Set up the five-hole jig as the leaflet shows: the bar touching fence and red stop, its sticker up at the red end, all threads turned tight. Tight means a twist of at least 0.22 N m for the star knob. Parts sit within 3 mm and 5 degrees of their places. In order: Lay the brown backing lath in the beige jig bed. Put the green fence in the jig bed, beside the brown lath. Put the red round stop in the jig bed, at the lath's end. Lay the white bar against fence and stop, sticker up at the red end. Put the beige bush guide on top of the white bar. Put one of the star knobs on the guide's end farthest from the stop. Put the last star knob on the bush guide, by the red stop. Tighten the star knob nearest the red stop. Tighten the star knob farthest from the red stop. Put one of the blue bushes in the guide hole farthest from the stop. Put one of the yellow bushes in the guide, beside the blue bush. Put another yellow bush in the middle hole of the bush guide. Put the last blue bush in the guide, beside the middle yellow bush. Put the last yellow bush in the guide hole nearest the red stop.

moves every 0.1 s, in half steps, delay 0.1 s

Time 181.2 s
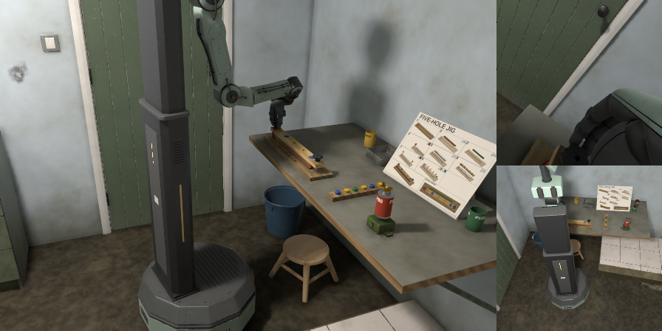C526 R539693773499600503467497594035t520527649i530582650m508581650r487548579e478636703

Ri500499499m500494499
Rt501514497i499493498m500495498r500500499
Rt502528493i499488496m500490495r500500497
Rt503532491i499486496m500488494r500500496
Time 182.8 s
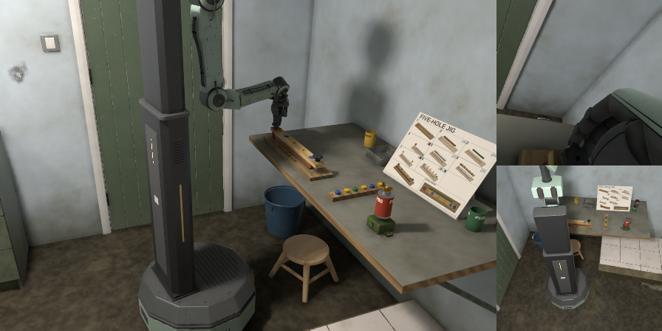C526 R538694772500600502531498595030t519530649i531580650m508578650r487551568e462639694

R500500503500554497500
R500500503500548497500
R500500503502532499500
hold
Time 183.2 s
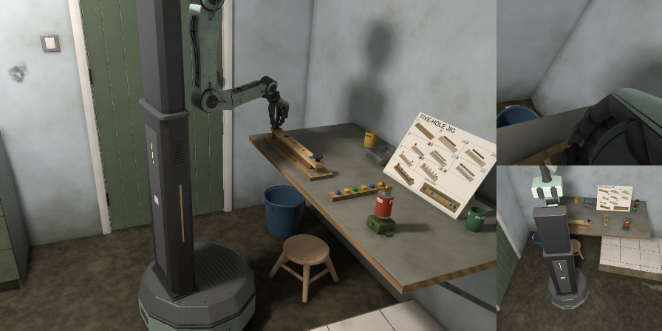C526 R538694772502600502559497581030t519530649i531580650m508578650r487552567e457639691

hold
R500500503500520500500
R500502503500542500500
R500502503500548500500
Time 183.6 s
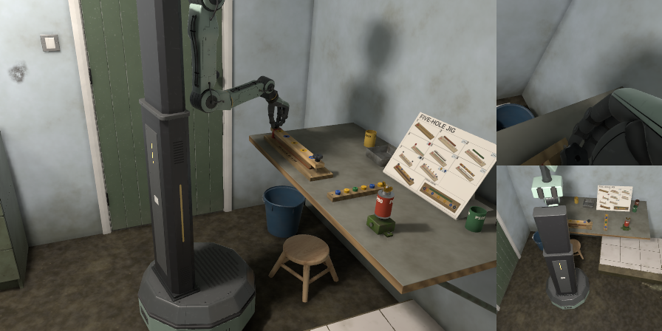C526 R538694772501600502572498569030t519530649i531580650m508578650r487552567e455638689

R501500504500548500500
R501502504499550498500
R501502504500550497500
R501500504502552499500
